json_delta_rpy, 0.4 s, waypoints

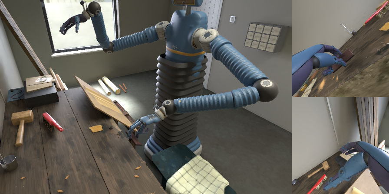R 793 -295 1341, 65 41 -64, 47 -88 -8, 116, tips 15 -27 139, 23 111 142, 6 111 142, -11 112 137. L 699 388 874, 48 -3 -87, -87 6 -49, 36, tips 18 -50 143, 24 -101 143, 7 -101 144, -9 -24 72. Camera 1142 1066 1569, -51 -71 -48, -81 58 1

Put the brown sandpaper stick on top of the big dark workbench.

{"right": {"position": {"x": -0.1, "y": 0.0, "z": 0.1}}, "left": {"position": {"x": 58.1, "y": -4.0, "z": -21.9}, "rotation": {"roll": -0.3, "pitch": 17.5, "yaw": -1.5}, "grip": 0.18, "thumb": {"thumb_x": 1.6, "thumb_y": -14.2, "thumb_z": -3.6}, "index": {"index_x": -0.5, "index_y": 6.3, "index_z": 1.2}, "middle": {"middle_x": 0.0, "middle_y": 6.8, "middle_z": 0.0}, "ring": {"ring_x": -0.1, "ring_y": -0.3, "ring_z": -0.2}}}
